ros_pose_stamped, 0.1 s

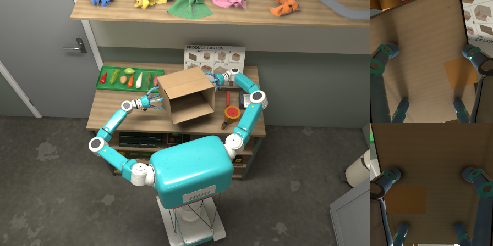R 528 -278 208, -6 100 1, -55 -4 84, 111, tips 0 -62 123, 62 0 123, 0 63 123, -62 0 123. L 516 32 212, 6 -100 0, 77 5 -63, 109, tips 0 62 123, 64 0 123, 0 -60 123, -60 0 124. Base. Camera -584 243 1642, 51 -17 -84, -32 -95 0
right_pose: {position: {x: 0.5284, y: -0.2775, z: 0.2082}, orientation: {x: -0.220, y: 0.670, z: 0.685, w: 0.183}}
right_gripper: {position: 0.1112}
right_thumb: {thumb_x: 0.0000, thumb_y: -0.0617, thumb_z: 0.1233}
right_index: {index_x: 0.0622, index_y: 0.0000, index_z: 0.1230}
right_middle: {middle_x: 0.0000, middle_y: 0.0629, middle_z: 0.1231}
right_ring: {ring_x: -0.0621, ring_y: 0.0000, ring_z: 0.1228}
left_pose: {position: {x: 0.5161, y: 0.0319, z: 0.2123}, orientation: {x: 0.283, y: 0.647, z: -0.629, w: 0.324}}
left_gripper: {position: 0.1085}
left_thumb: {thumb_x: 0.0000, thumb_y: 0.0620, thumb_z: 0.1232}
left_index: {index_x: 0.0641, index_y: 0.0000, index_z: 0.1226}
left_middle: {middle_x: 0.0000, middle_y: -0.0599, middle_z: 0.1228}
left_ring: {ring_x: -0.0596, ring_y: 0.0000, ring_z: 0.1237}
base: {forward: 0.0000, left: 0.0000, turn_left: 0.000}

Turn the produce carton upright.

right_pose: {position: {x: 0.5263, y: -0.2738, z: 0.1996}, orientation: {x: -0.082, y: 0.703, z: 0.705, w: 0.049}}
right_gripper: {position: 0.1097}
right_thumb: {thumb_x: 0.0000, thumb_y: -0.0621, thumb_z: 0.1231}
right_index: {index_x: 0.0602, index_y: 0.0000, index_z: 0.1237}
right_middle: {middle_x: 0.0000, middle_y: 0.0613, middle_z: 0.1230}
right_ring: {ring_x: -0.0619, ring_y: 0.0000, ring_z: 0.1225}
left_pose: {position: {x: 0.5135, y: 0.0296, z: 0.2048}, orientation: {x: 0.153, y: 0.688, z: -0.682, w: 0.193}}
left_gripper: {position: 0.1069}
left_thumb: {thumb_x: 0.0000, thumb_y: 0.0619, thumb_z: 0.1233}
left_index: {index_x: 0.0606, index_y: 0.0000, index_z: 0.1237}
left_middle: {middle_x: 0.0000, middle_y: -0.0589, middle_z: 0.1239}
left_ring: {ring_x: -0.0578, ring_y: 0.0000, ring_z: 0.1236}
